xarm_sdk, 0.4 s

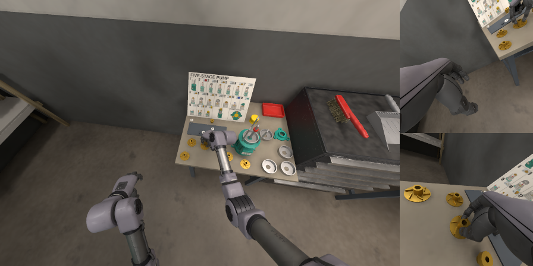R 576 -96 784, -9 15 -98, 86 51 0, 6, tips 14 31 124, 22 61 126, 5 44 69, -11 40 61, -27 38 55. L 346 262 915, -1 6 -100, -100 2 1, 59, tips 15 -10 125, 24 -84 126, 5 -84 125, -14 -85 122, -36 -84 109. Base. Camera 225 -9 1574, 48 -7 -87, -14 -99 0
right.set_servo_cartesian([575.9, -95.6, 783.9, -180.0, -10.0, 120.9])
right.set_gripper_position(56)
right.move_thumb(13.8, 31.2, 124.2)
right.move_index(21.7, 61.3, 125.7)
right.move_middle(5.0, 43.8, 69.0)
right.move_ring(-11.4, 39.9, 61.1)
right.move_little(-27.2, 37.8, 55.3)
left.set_servo_cartesian([346.3, 261.9, 914.6, 179.2, 3.2, -91.2])
left.set_gripper_position(527)
left.move_thumb(15.2, -9.7, 124.7)
left.move_index(23.9, -84.2, 125.8)
left.move_middle(5.0, -84.1, 125.1)
left.move_ring(-14.2, -84.9, 121.6)
left.move_little(-35.9, -84.3, 109.4)
base.move(0.0, 0.0, 0.0)

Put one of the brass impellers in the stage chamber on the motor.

right.set_servo_cartesian([575.5, -96.5, 799.0, -180.0, -10.0, 120.4])
right.set_gripper_position(0)
right.move_thumb(15.9, 39.4, 122.1)
right.move_index(20.7, 52.9, 122.3)
right.move_middle(5.0, 43.8, 64.1)
right.move_ring(-11.5, 41.3, 57.2)
right.move_little(-27.2, 39.1, 51.9)
left.set_servo_cartesian([346.2, 262.0, 914.6, 179.2, 3.2, -91.2])
left.set_gripper_position(529)
left.move_thumb(15.3, -9.4, 124.7)
left.move_index(23.6, -84.4, 125.8)
left.move_middle(5.0, -84.2, 125.1)
left.move_ring(-14.4, -84.6, 121.6)
left.move_little(-35.5, -84.4, 109.4)
